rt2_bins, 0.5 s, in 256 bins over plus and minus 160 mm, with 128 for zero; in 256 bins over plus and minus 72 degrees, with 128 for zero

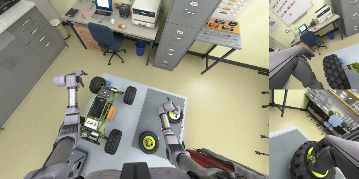R 340 -388 862, -1 1 -100, -14 -99 0, 27, tips 15 26 124, 22 68 125, 5 68 125, -12 42 60, -27 37 55. L 592 424 1073, 0 0 -100, -100 0 0, 96, tips 15 12 123, 26 -105 124, 5 -106 125, -16 -106 122, -40 -102 103. Base. Camera 216 -2 1773, 36 -1 -93, -4 -100 0

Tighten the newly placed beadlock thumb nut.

0 127 128 128 128 129 231 187 128 128 128 128 128 128 128 127 129 128 127 132 128 128 129 128 128 128 128 128 128 0 128 128 128 128 128 128 128 128 128 128 128 128 128 128 128 128 128 128
